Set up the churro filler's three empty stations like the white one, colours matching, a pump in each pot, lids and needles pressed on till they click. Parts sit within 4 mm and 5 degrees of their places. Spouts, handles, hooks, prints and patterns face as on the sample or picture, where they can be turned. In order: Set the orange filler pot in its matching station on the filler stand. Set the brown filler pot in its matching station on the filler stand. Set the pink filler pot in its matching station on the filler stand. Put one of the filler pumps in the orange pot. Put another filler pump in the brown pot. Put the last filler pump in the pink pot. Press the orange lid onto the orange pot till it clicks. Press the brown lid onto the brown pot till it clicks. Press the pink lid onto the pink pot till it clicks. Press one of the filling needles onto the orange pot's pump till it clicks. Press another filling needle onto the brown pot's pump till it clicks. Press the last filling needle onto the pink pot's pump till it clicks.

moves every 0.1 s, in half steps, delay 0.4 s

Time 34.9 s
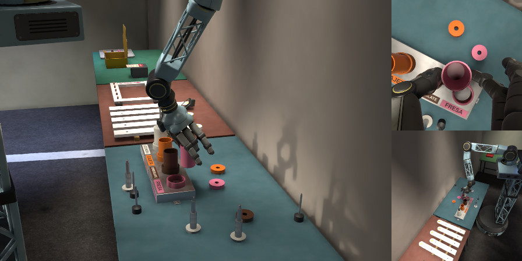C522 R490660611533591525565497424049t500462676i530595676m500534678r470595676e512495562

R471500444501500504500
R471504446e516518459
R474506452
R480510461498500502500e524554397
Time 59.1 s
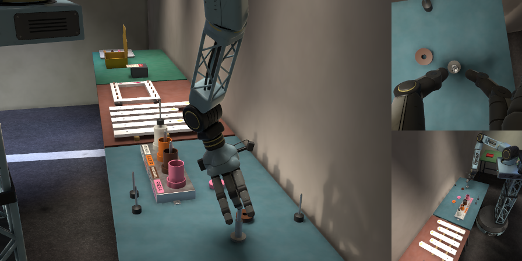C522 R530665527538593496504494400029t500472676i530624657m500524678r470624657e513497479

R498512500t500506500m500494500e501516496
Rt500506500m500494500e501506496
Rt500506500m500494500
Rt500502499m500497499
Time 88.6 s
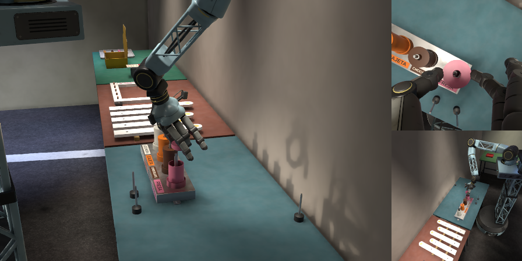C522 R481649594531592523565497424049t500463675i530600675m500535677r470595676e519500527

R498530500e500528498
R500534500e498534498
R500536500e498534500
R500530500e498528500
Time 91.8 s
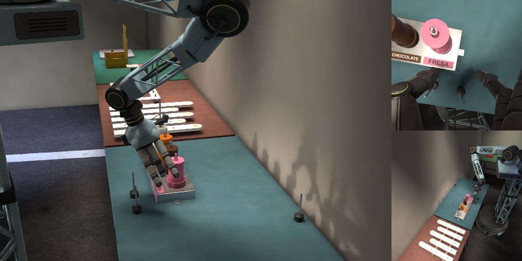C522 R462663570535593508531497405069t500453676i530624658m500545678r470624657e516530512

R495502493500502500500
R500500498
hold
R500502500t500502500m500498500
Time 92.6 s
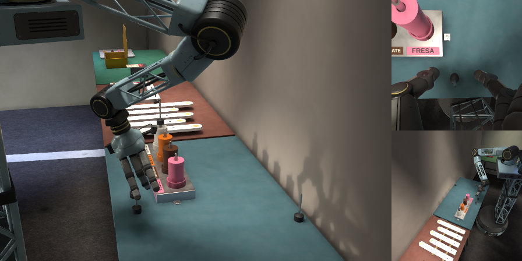C522 R457666562535593505523496403067t500454676i530624657m500544678r470623658e513538506

R481534497t500505500m500494500e497484642
R481536495t500505500m500494500e486492640
R481540493t500505500m500494500e476498640
R481546495498500502500t500505500m500494500e467506633
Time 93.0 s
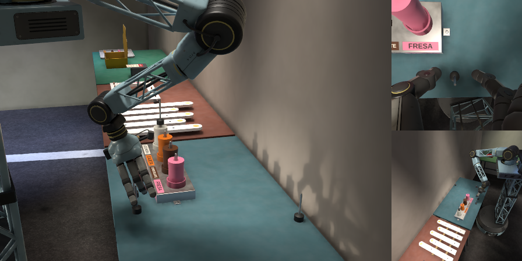C522 R454672562535593505523497403058t500458676i530624657m500539678r470623658e514536525

R485546496t500505500m500494500e461510620
R489548496t500505500m500494500e458516604
R491548495t500505500m500494500e457520588
R496540499498500500500t500505500m500494500e465518562
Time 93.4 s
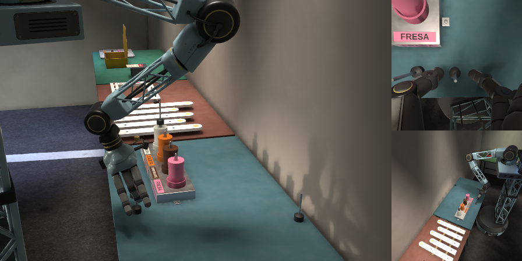C522 R450682561535593505523497403044t500464676i530624657m500531678r470623658e509536552

R498526498t500505500m500494500e476512540
R500512500t500505500m500494500
Rt500505500m500494500
Rt500506498i500499501m500491496r500501499
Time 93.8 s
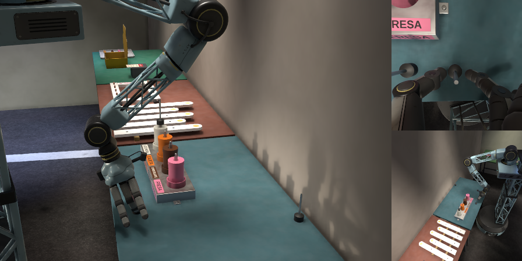C522 R449690560535593505523497403033t500469676i530624657m500525678r470623658e501540570

Rt500515495i500493506m500476490r500497502
Rt500524490m500464481r500494505
Rt500525490i500492506m500463481r500492507
R502496500t500526490i500492506m500462481r500493505
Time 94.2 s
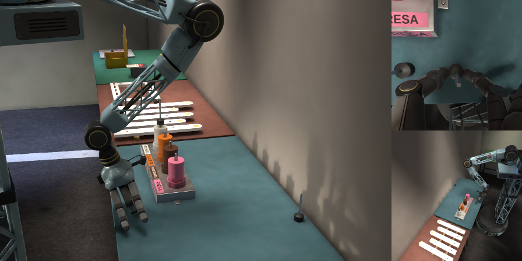C522 R449691560535594505523496403026t500472676i530624657m500522679r470623658e500541573

R506480501t500525490i500492506r500495504
R513460504i500492505r500495503
R520434513i500492505r500494504e519432505
R526418526i500492505e522408511
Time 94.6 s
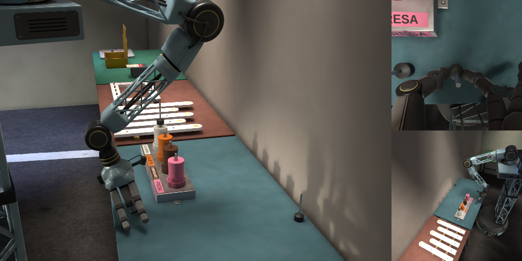C522 R449691560535594505523496403023t500474675i530614665m500520678r470612667e500541573

R528412548i500492505r500495503e516394522
R526418571500496500500i500492505e502392538
R523428590500484500500e486396553
R518440596500472500500r500498501e474402563
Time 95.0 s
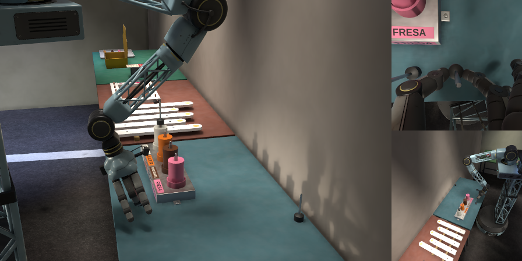C522 R454677564535594505523496403023t500474675i530605671m500520678r470606671e503528574

R514450597500464500500e465414562
R513458593500462500500r500498501e463418559
R512462587500460500500e462426551
R511462583500458500500i500500499r500498501e464426542
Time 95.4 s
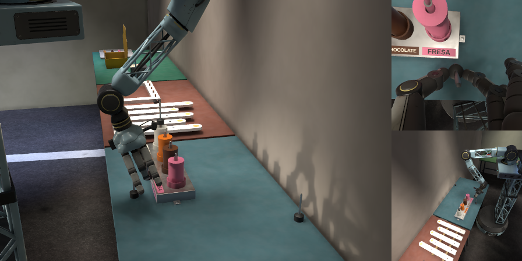C522 R458663582534594509535496407023t500474675i530598675m500520678r470603673e502507584

R509464582500458500500e465430536
R511464583502460500500
R512464587502460500500i500497501r500498501
R513462593500460500500e481436507
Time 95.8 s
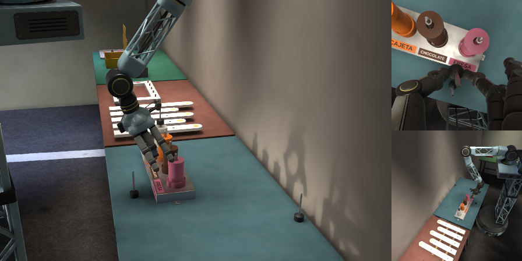C522 R460655601530594518561496421023t500474675i530597675m500520678r470601674e494490595

R512468597500462502500e505456481
R515478591500470502500e509472480
R511496571502482502500e500490498
R506508548e492504511
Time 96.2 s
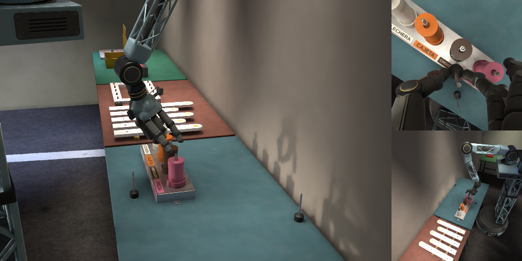C522 R462648617525594525579496438023t500474675i530596676m500520678r470600675e487477600

R500510524e495508509
Re497504505
R502500498500500500500e502502498
Re502504498
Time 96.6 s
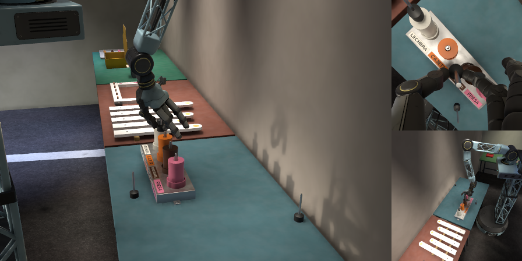C522 R464647633520594529587496450023t500474675i530595676m500520678r470599675e487473600

hold
R501500504
R503500518
R508502537
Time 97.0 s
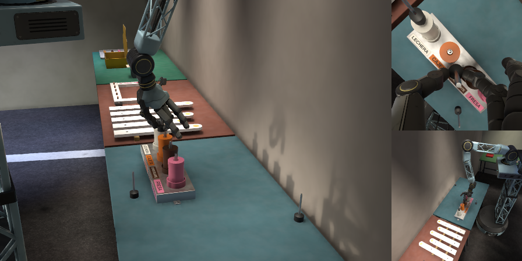C522 R464647633520594529587496450023t500474675i530595676m500520678r470599675e487474600

R511508553
R511516555
R506522536
R502524514
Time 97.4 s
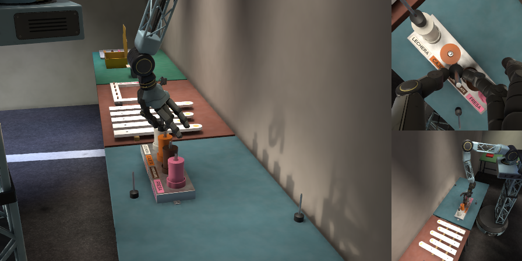C522 R465648638520594529587496450023t500474675i530595676m500520678r470599675e485474602

R500524500
R500524498e508528499
R500522500e510526496
R502526500
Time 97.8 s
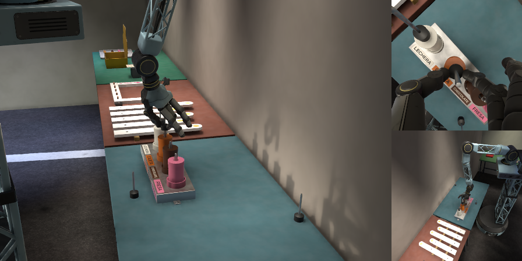C522 R466652645520594529587496450023t500474675i530595676m500520678r470599675e482477606

R500530498
R500534498
hold
hold
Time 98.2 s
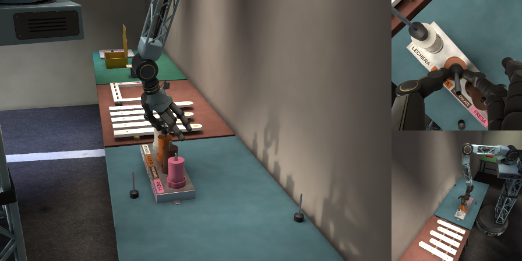C522 R466655645521593529587496450023t500474675i530595676m500521677r470599675e483481606

hold
Rt500523491m500464483r500499500
R500516498t500511497m500482494
R502506498t500500501m500499500r500501500
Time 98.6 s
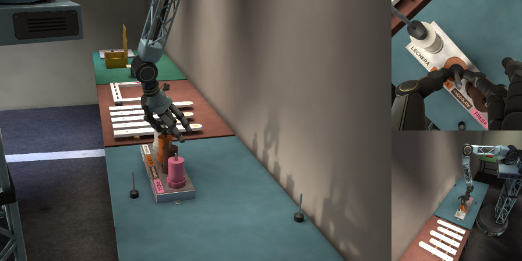C522 R466656645521593530587497451023t500475675i530595676m500521677r470599675e483482606

R502500498t500499500m500500501r500501500
R500498498m500499500
R500498500t500500499m500500499
R500496500t500499499m500500499
R497488496t500495500i500504498m500505500r500503498
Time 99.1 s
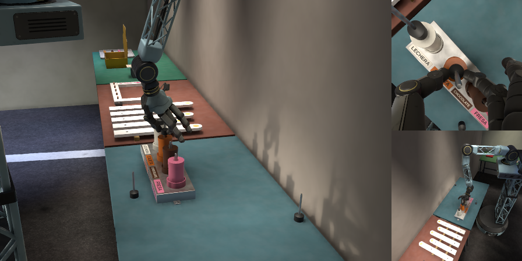C522 R466656645520593529587497450025t500473675i530595676m500522677r470599675e483481606

R494480489500502500500t500489500i500515492m500512500r500513492
R489474467500510500500t500486501i500520489m500515501r500515491
R484476448500520500500t500486501i500520488m500514500r500515490
R477486433500530500500t500487501i500515490m500512500r500511491
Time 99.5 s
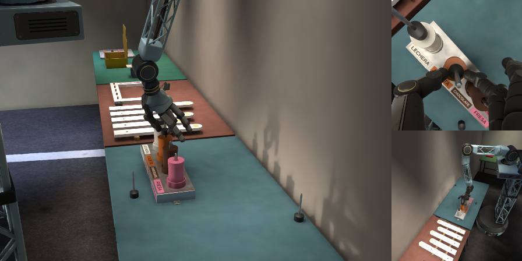C522 R466654644520594529587496450030t500471675i530595676m500524677r470600675e483480606

R476498425500536500500t500492500i500510492m500508500r500509492e523520480
R477508421500540498500t500496500r500510492e527534479
R477510423500540498500t500499500i500504496r500510491e527540479
R477516419500540500500r500505496
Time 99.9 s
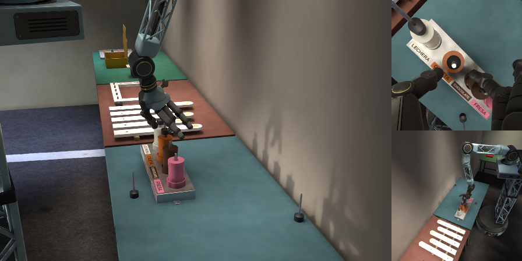C522 R464650637523594527582497442058t500458676i530616664m500539678r470616665e485477603

R476518413500538500500i500504497r500502498
R474526401500526500500i500505496
R473532397500512500500i500504497e531574465
R474544403i500501499
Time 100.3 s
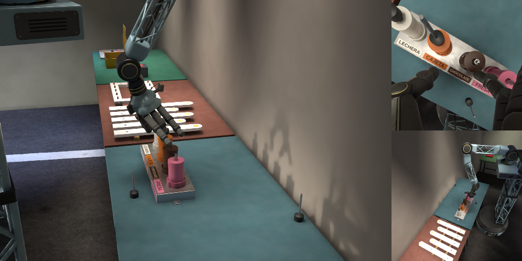C522 R459651621530593520562496422069t500452676i530622660m500544678r470624658e490485599

R476550417
R483548442e511572480
R488538465e506552487
R495522483e501530494
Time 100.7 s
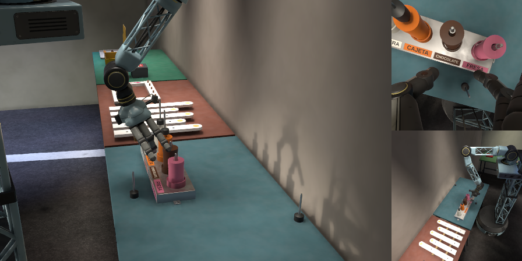C522 R453658598532593515549497413069t500452676i530625657m500545678r470624657e497499592

R499508494e500508500
R502502500
hold
hold
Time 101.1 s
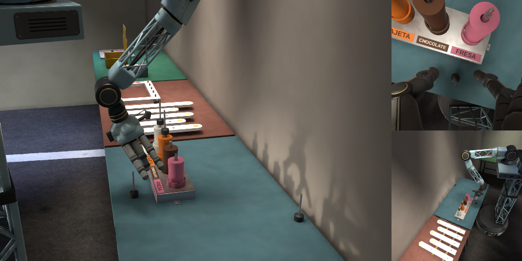C522 R450666590532593515550497413069t500452676i530625657m500545678r470624657e498511589

hold
R493512497t500504500m500497500
R487526494t500505500m500495500
R480544489498502500500t500505500e490554502
R477558485t500505500m500495500e488568500
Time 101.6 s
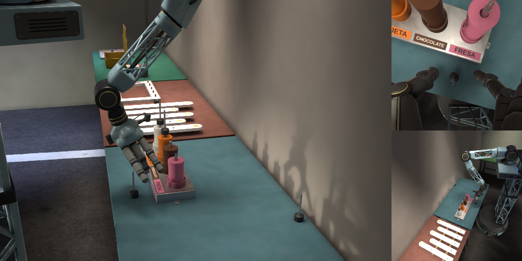C522 R451667589532593515550497413069t500452676i530625657m500545678r470625657e498511589

R475568486t500505500m500495500e484578499
R480570487t500505500m500495500e482574499
R487562492t500505500m500495500e483562497
R493552495t500505500m500495500e487548496
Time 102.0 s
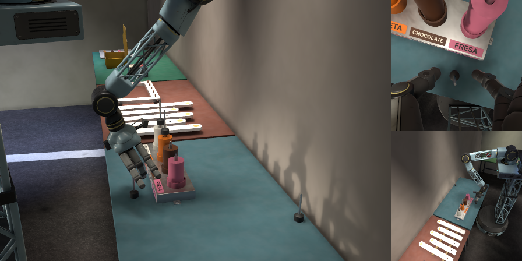C522 R447677587533594514549496413058t500458676i530625657m500539678r470625657e496520589

R498538498t500505500m500495500e491532497
R500526500t500505500m500495500e493522497
R500512500t500505500m500495500
Rt500505500m500495500
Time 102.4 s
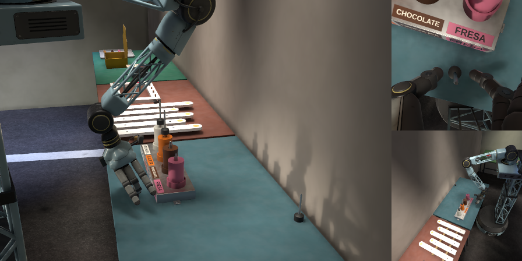C522 R444688586533594514549496413049t500462676i530625657m500534678r470625657e493533589

R500500500t500505500m500495500
Rt500505500m500495500
Rt500505500m500495500
Rt500505500m500495500
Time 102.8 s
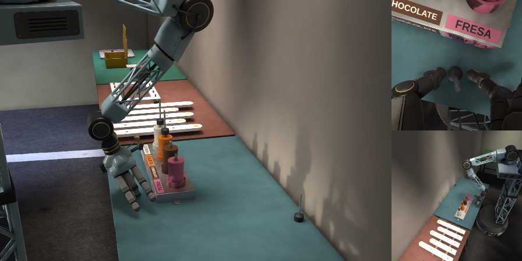C522 R444691586532594514549496413036t500468676i530625657m500528678r470625657e492536588

R500496500t500501500m500499500
R500482500t500509497i500497503m500486495r500497503
R500462500t500518493i500493506m500472487r500493506
R503436504t500525489i500493506m500462481r500493506e515444506
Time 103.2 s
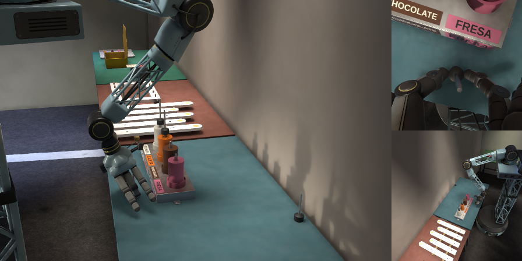C522 R444691586532594514549496413028t500472676i530625657m500524678r470625657e492536589

R510414513500498500500i500492506m500464482r500492506e519422505
R520400525500490500500t500525490i500492506m500464482r500492506e516396512
R530398536500480500500i500492506r500492506e509378517
R538408545500468500500i500492505r500492505e499372520
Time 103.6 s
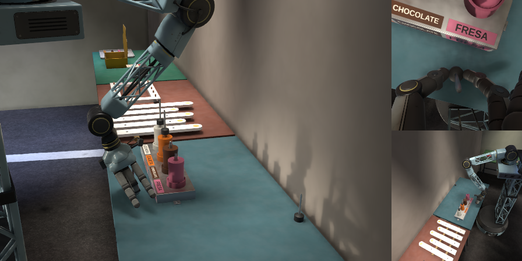C522 R444684586532594514549496413024t500474675i530620662m500522677r470619662e494530590

R540422546500462500500i500492505r500492505
R540434546500462500500i500492505r500492505e495390507
R540440548500464500500i500492505r500492505e524412460
R545444552500466500500e540426431
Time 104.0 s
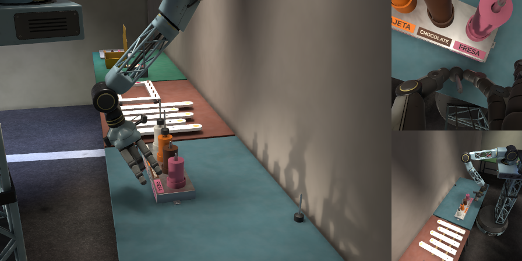C522 R451662594530594519563496422024t500474675i530609669m500522677r470609669e496506592

R549446555500466500500e537428427
R545462552502474500500e521446452
R533488543502486500500e509474478
R519502527
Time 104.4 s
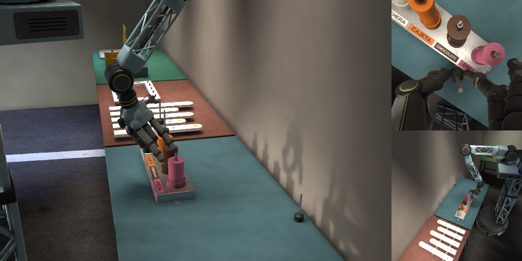C522 R458651603525594525579496438024t500474675i530601674m500522677r470601674e499487587

R508504511
hold
hold
R514500512
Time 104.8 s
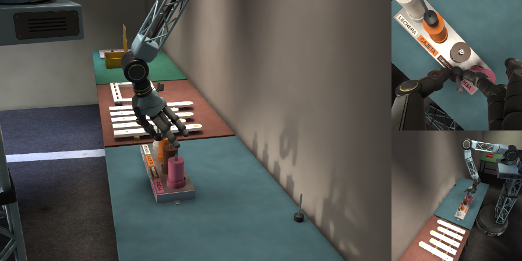C522 R465647612522594528586496448024t500474675i530600675m500522677r470600675e501479582

R528504524
R542510536500498498500
R542516536498498498500
R530520525
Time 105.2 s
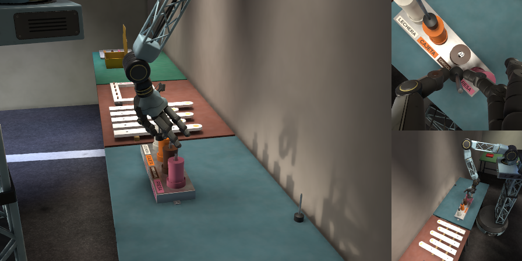C522 R467647614522593528585496448024t500474675i530600675m500522677r470600675e501479582

R514524512e501522504
R504524501
R500522498
R500522500
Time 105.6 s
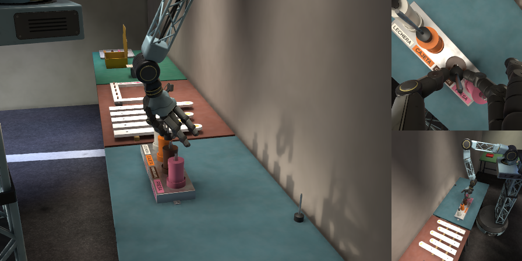C522 R474651620522594527586495449024t500474675i530600675m500522677r470600675e499478585

R500526500
R500528498
R500528498
R500528498
